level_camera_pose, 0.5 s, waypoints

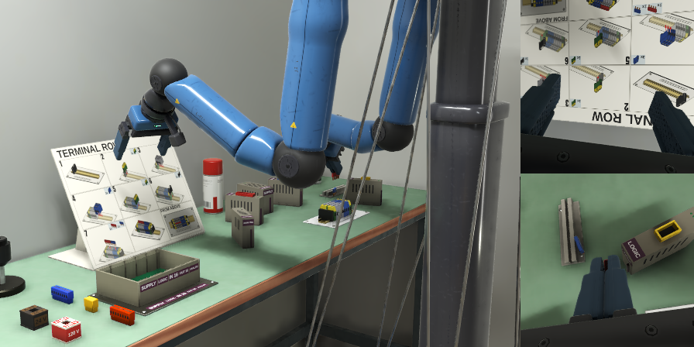R 229 383 2001, 42 71 56, 80 0 -60, 5. L -263 243 1482, -37 74 56, -83 0 -55, 94. Base. Camera 490, 0 20 98, 100 0 0
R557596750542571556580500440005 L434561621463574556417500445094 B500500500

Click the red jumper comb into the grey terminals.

R553596713542571557580499440000 L434561620
